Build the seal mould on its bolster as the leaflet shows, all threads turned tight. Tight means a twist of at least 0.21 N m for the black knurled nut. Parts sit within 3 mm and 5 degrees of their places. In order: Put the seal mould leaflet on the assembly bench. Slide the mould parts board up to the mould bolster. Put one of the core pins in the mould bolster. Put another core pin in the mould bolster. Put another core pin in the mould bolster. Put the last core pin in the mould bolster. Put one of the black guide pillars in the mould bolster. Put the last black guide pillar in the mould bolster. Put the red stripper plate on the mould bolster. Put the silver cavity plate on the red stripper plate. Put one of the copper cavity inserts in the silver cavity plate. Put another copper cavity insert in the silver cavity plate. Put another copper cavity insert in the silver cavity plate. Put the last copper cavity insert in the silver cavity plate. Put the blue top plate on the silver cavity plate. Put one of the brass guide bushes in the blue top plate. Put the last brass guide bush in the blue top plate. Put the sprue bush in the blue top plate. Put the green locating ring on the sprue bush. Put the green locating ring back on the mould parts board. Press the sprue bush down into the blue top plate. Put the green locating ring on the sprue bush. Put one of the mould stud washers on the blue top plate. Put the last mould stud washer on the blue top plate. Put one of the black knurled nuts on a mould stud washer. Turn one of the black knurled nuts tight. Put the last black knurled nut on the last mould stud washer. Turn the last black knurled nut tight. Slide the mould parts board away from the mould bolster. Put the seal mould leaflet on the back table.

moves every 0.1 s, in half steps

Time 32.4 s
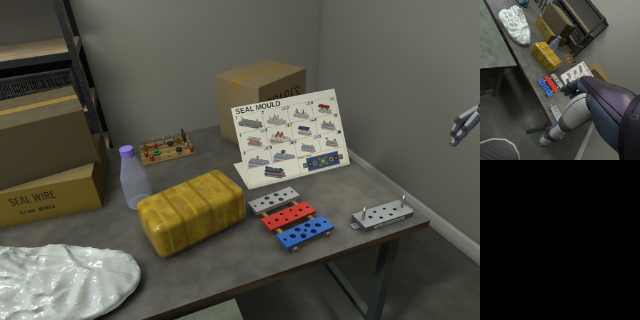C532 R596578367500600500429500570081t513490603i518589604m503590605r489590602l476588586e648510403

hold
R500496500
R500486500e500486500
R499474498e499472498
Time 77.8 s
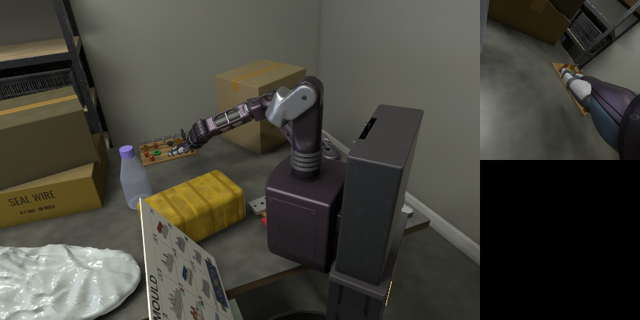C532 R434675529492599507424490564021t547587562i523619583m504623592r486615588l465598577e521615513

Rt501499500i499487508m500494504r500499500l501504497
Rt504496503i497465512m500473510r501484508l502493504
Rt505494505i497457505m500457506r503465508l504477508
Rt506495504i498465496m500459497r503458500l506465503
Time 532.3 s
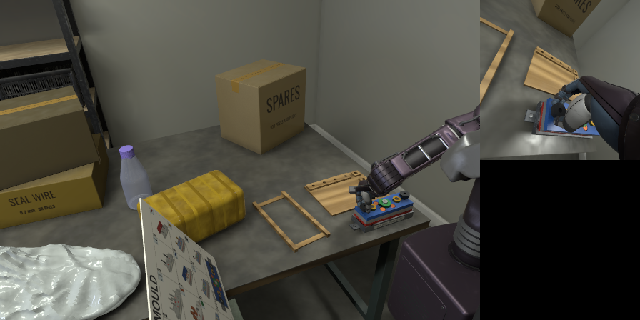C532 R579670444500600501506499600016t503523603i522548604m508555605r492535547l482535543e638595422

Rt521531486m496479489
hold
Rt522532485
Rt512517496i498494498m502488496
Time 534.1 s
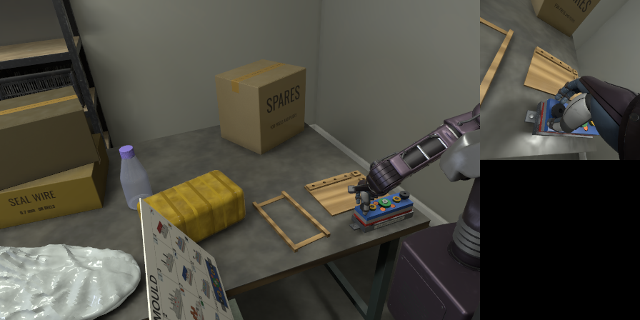C532 R579670445500600501506499600036t512515604i520563605m505563605r491534555l482533550e638595422

R509498499500452500500e553504486
R509496499500440500500e563504481
R503498497500438500500e558512484
R499500497500436500500e561530487
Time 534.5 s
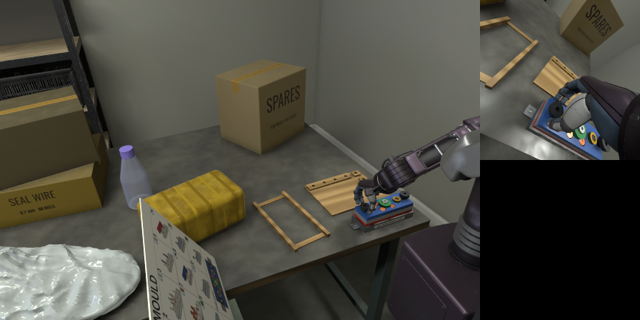C532 R581670444500600500468500595036t512515604i520563605m505563605r491534555l482533550e649596419

R498500499500436500500
R498500499500438500500e548530489
R497498497500442500500t500505500i499496501m500495500e539528490
R498498499500462500500
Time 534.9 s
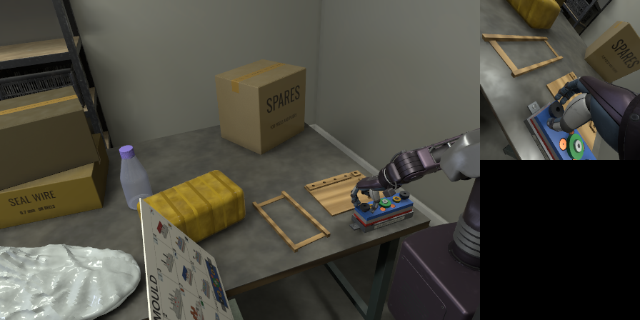C532 R580670444500600500431500572034t512516604i520563605m505562605r491534555l482533550e659602417

Rt500505500i500495500m500495500
Rt500499500i500494500m500494500
Ri500494500m500495500
Ri500494500m500494500
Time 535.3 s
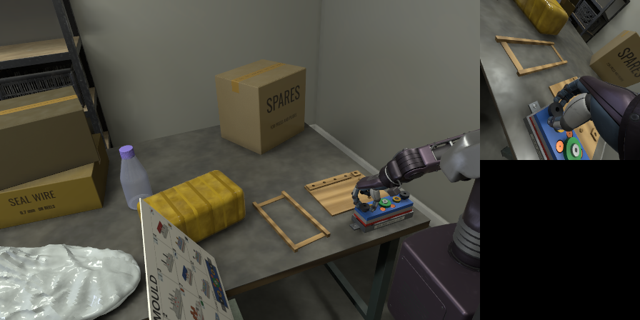C532 R580670444500600500426500567025t512518605i520556606m505555606r491534555l482533550e660603416

R499500497i500494500m500494500
Rt500502500i500498500m500499500
Rt501516496i499492497m500493496r500500499l501500499
Rt503530490i498485494m499487493r500500498l501500498
R499500497500502500500t505538483i497480491m499481490r500500497
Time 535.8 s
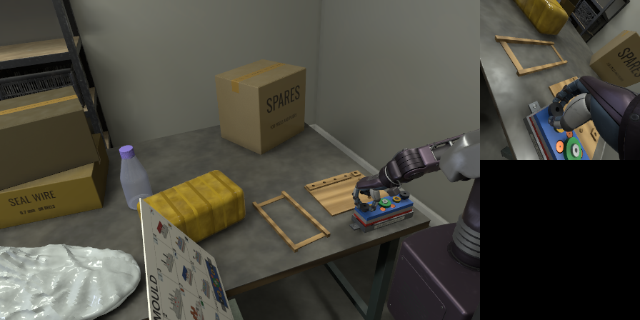C532 R580670445500600500426500567020t512520604i521552606m505552605r492534554l482533549e660603416

R499500497500514500500m499482490l501500498
R497500497500528500500t506537483i494479491m500481490r500500498l501500498
R496498494500534500500r500500498
R494498494500536500500t509535483i491478490m502486493r500500498l500500498
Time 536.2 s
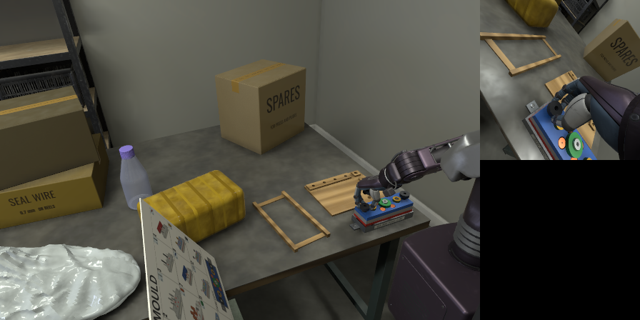C532 R581670445500600500438500578015t508524603i520553606m505548604r492534552l483533547e659603417

R491498491500536500500i496475488r500500498l500500498
R491498491500536500500
R488498492500534500500t514534484i496474488m503492496r500500498l500501498
R488498492500534500500e466488512
